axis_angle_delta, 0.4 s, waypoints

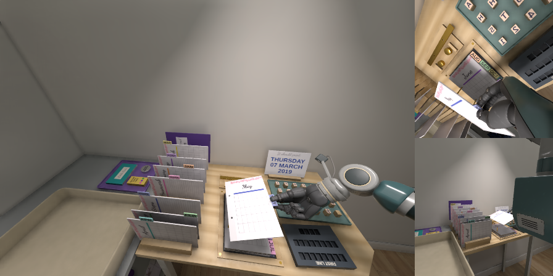R 413 -225 155, 4 99 -17, 6 -17 -98, 0, tips 15 41 124, 24 54 125, 6 54 125, -10 43 56, -22 42 51. Base. Camera 141 -5 581, 84 0 -55, 0 -100 0

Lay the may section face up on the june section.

position: 0.1 0.2 -2.7; rotation: 0.44 0.58 -0.69 8.4; thumb: 0.3 2.3 -1.1; index: -0.2 -1.0 -0.4; middle: -0.1 -1.1 -0.6; ring: 0.0 0.0 0.0; little: 0.0 0.0 0.0
